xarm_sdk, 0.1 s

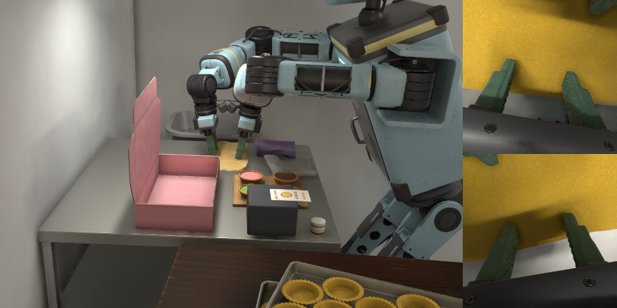R 519 -94 18, -19 1 -98, 5 100 0, 50. L 438 -85 18, 19 -1 -98, -6 -100 0, 52. Base. Camera 460 1450 580, 0 -94 -35, -100 -1 3
right.set_servo_cartesian([519.4, -93.9, 18.5, -179.9, -10.9, 176.8])
right.set_gripper_position(385)
left.set_servo_cartesian([438.3, -85.2, 18.4, -179.7, -11.1, -3.4])
left.set_gripper_position(398)
base.move(0.0, 0.0, 0.0)

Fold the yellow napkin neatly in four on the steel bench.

right.set_servo_cartesian([519.4, -93.9, 13.5, -179.9, -10.9, 176.8])
left.set_servo_cartesian([438.3, -85.2, 12.4, -179.8, -11.1, -3.4])
base.move(0.0, 0.1, 0.0)
